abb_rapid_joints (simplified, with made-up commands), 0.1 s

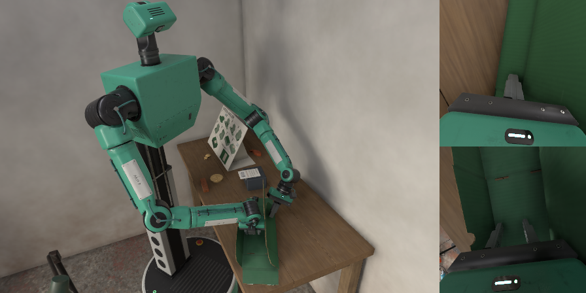R joints 22 5 -58 69 42 -71 -73, 423 69 17, -17 32 -93, 88 48 0, 44. L joints 26 37 -59 76 84 -62 -39, 461 184 46, -20 -54 -82, -78 -42 47, 0. Torso joints 875. Base. Camera 910 -731 1016, -54 68 -50, 81 57 -9
T_ROB_R: MoveAbsJ [21.8,5.4,-58.4,69.4,42.3,-70.6,-73.3], v10, fine, tool0;
T_ROB_R: g_MoveTo 43.9;
T_ROB_L: MoveAbsJ [25.7,36.6,-59.3,75.8,84.4,-62.0,-38.6], v10, fine, tool0;
T_ROB_L: g_MoveTo 0.0;
Set_torso [875.0];
Set_base [0.0,0.0,0.0];

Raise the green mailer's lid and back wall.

T_ROB_R: MoveAbsJ [21.7,4.8,-58.6,67.2,41.9,-69.0,-74.0], v100, fine, tool0;
T_ROB_R: g_MoveTo 43.7;
T_ROB_L: MoveAbsJ [28.6,36.6,-59.7,73.2,85.6,-62.8,-40.4], v150, fine, tool0;
T_ROB_L: g_MoveTo 0.3;
Set_torso [873.8];
